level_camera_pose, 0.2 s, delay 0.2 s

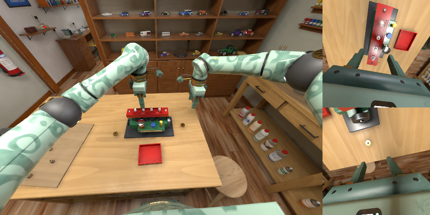R 173 409 440, 0 100 0, -4 0 100, 60. L -90 359 398, 0 100 0, 4 0 -100, 68. Base. Camera 591, 0 72 70, 100 0 0
R543602360500600500496500600060 L478590349500600500504500400068 B500500500

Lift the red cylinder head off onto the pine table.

L478594350500600500504500400068
